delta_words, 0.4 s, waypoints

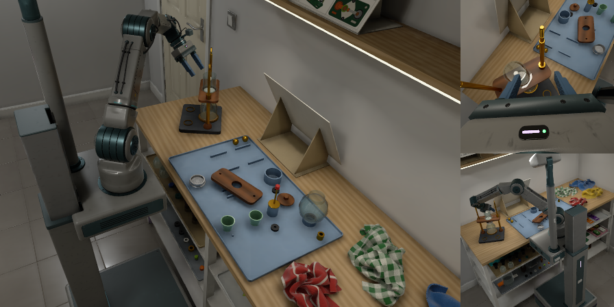R -99 732 1478, 61 74 -28, -43 0 -90, 70. Base. Camera 1024, 4 63 78, 100 -7 0

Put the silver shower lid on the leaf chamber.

R left 17 down 19 near 114 tipnear 1 cw 31 B500500500
